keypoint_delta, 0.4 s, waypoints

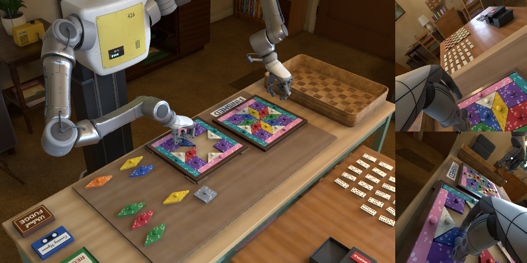R -59 1065 1358, 2 100 2, 86 -3 51, 2, tips 17 37 123, 19 64 124, 7 48 73, -11 44 66. L 317 950 1495, 0 100 0, -76 0 65, 11, tips 17 -32 122, 18 -70 124, 7 -47 80, -11 -44 71. Base. Camera 1092, 0 60 80, 100 0 0

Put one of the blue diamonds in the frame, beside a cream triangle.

R499493499495500497505500503t499495500i499505500m500500501r500500501 L500500500497500503503500497t500500500i500500500m500500500r500500500 B500500500
